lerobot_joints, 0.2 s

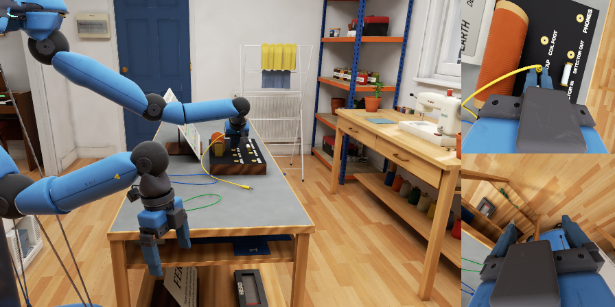R joints -9 28 86 0 -106 22, 612 -132 48, 14 2 -99, -23 -97 -5, 94. L joints 30 50 45 -35 -90 82, 569 641 81, -22 53 -82, 92 39 0, 10. Torso joints 634. Base. Camera 892 -727 493, -23 92 -31, 97 24 1
{"right_j1.pos": -9.0, "right_j2.pos": 27.8, "right_j3.pos": 86.1, "right_j4.pos": -0.2, "right_j5.pos": -105.6, "right_j6.pos": 22.4, "right_grip.pos": 100, "left_j1.pos": 29.7, "left_j2.pos": 50.1, "left_j3.pos": 44.5, "left_j4.pos": -34.9, "left_j5.pos": -90.0, "left_j6.pos": 81.6, "left_grip.pos": 11, "t1.pos": 634.2, "forward.pos": 0.0, "left.pos": 0.0, "turn_left.pos": 0.0}

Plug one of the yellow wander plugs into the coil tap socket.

{"right_j1.pos": -9.1, "right_j2.pos": 27.8, "right_j3.pos": 85.9, "right_j4.pos": -0.2, "right_j5.pos": -105.6, "right_j6.pos": 22.4, "right_grip.pos": 100, "left_j1.pos": 29.8, "left_j2.pos": 50.2, "left_j3.pos": 44.1, "left_j4.pos": -34.7, "left_j5.pos": -89.7, "left_j6.pos": 81.6, "left_grip.pos": 0, "t1.pos": 634.0, "forward.pos": 0.0, "left.pos": -0.1, "turn_left.pos": 0.0}
